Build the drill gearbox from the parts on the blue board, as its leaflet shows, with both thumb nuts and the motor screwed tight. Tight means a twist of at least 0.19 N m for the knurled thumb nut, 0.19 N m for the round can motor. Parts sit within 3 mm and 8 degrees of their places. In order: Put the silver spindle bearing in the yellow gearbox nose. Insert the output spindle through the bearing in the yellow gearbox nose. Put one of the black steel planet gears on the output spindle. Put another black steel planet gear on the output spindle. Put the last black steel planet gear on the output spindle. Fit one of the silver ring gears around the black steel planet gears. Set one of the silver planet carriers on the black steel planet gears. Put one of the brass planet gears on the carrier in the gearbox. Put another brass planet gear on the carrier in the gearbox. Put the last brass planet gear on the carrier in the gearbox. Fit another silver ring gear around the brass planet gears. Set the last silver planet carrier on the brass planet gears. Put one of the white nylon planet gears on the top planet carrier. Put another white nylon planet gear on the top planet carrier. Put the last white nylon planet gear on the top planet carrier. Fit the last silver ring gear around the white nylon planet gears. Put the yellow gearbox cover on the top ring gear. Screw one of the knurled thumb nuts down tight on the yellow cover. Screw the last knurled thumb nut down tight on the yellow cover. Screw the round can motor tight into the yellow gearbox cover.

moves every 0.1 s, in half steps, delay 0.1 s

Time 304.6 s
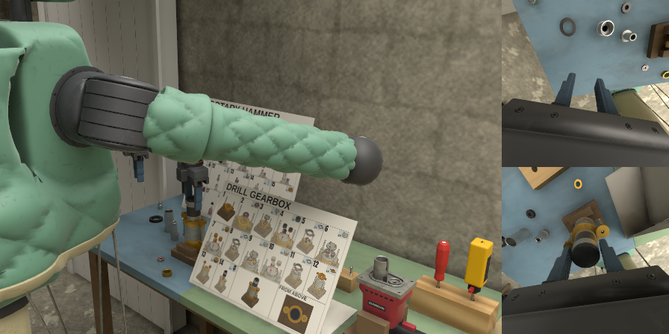C518 R461646604500600500564500423047e562585530 L412641647500600500542500409034e291560673

R499496498500386500500
R501498497500386500500e504464514
R501498497500388500500
R501498497500388500500
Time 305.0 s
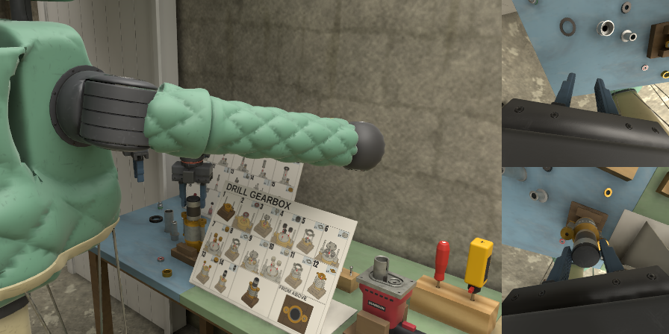C518 R461646604500600500600500493047e563577533 L412641647500600500542500409034e291560673

R498498497500386500500e501466513
R501496497500388500500
R501496497500388500500
R501498497500388500500e500470512
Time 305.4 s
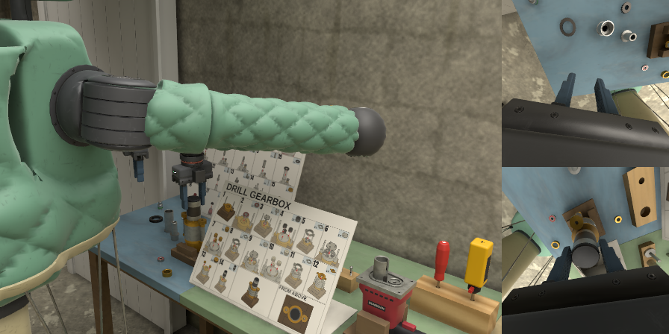C518 R461646604500600500574500567047e563569535 L412641647500600500542500409034e291560673

R499496498500386500500
R501496497500388500500e496464516
R501498497500388500500
R501498497500384500500
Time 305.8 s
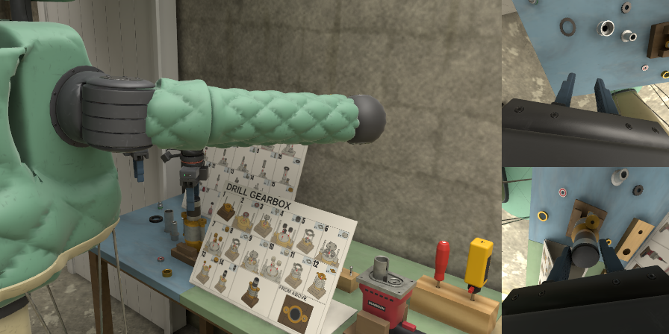C518 R461646604500600500503500600047e563563537 L412641647500600500542500409034e291560673

R500498496500386500500
R501496497500388500500e495466515
R501496497500388500500
R500496500500388500500
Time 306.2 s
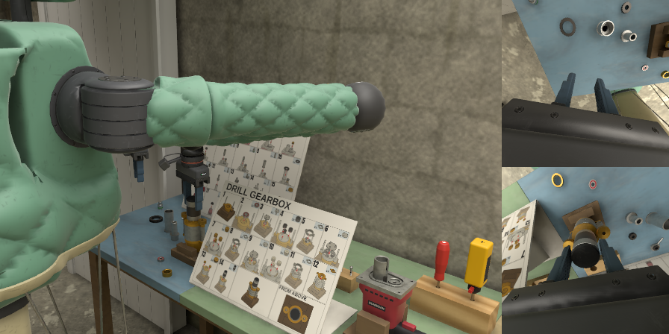C518 R461646604500600500429500571047e563556540 L412641647500600500542500409034e291560673

R500498496500390500500
R501498497500388500500e495468515
R501498497500388500500
R499496498501388502500
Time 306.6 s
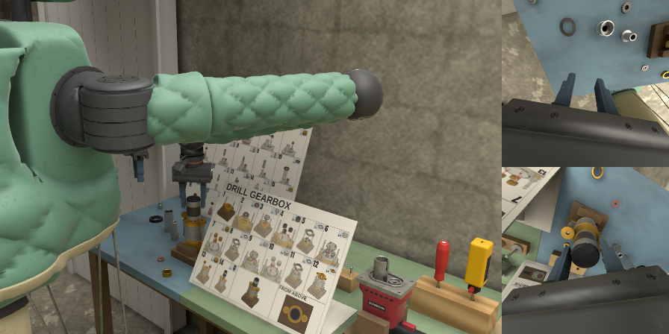C518 R461646604500600500400500499047e562549542 L412641647500600500542500409034e291560673

R500498496500386500500
R501496497500392500500e490474515
R501496497500432500500
R501498497
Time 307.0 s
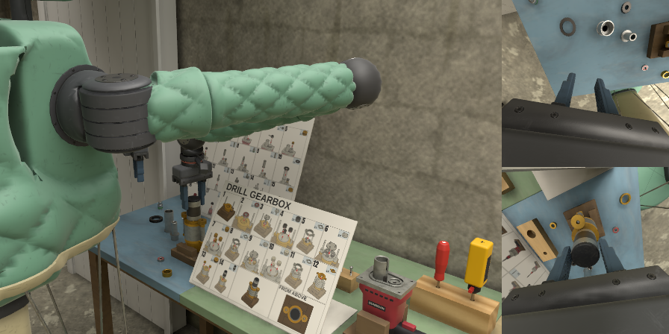C518 R461646604500600500429500430047e561543544 L412641647500600500542500409034e291560673

hold
hold
R499496498500544500460
R499498498500590500460
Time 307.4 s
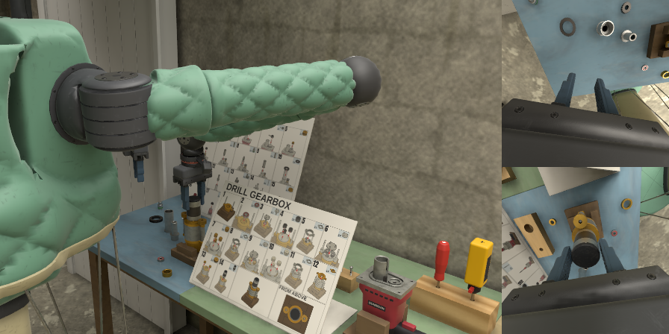C518 R461646604500600500430500428047e561542544 L412641647500600500542500409034e291560673

R501498497500612500460
R501498495500614500460e505532490
R500498496500614500500
R500498496500614500500
